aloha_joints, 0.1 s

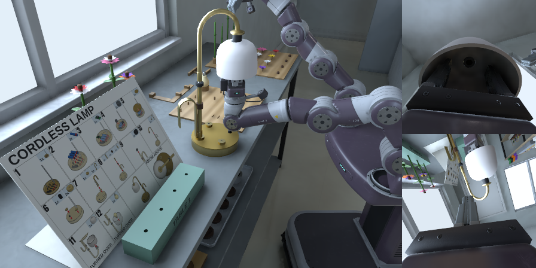R joints 26 49 -13 17 -103 -106 133, 532 -188 1191, 33 88 -33, -90 40 17, 0. L joints -21 29 68 15 0 -109 158, 535 8 1109, 4 -2 100, 3 -100 -2, 75. Torso joints 448. Base. Camera 637 920 1421, 0 -84 -55, -100 0 0
[-0.361, 0.512, 1.182, 0.254, -0.004, -1.901, 2.750, 0.80, 0.456, 0.861, -0.219, 0.302, -1.796, -1.849, 2.328, 0.00, 0.448, 0.000, 0.000, 0.000]

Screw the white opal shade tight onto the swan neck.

[-0.359, 0.555, 1.136, 0.231, -0.006, -1.902, 2.751, 0.85, 0.456, 0.860, -0.219, 0.304, -1.796, -1.848, 2.326, 0.05, 0.448, 0.000, 0.000, 0.000]
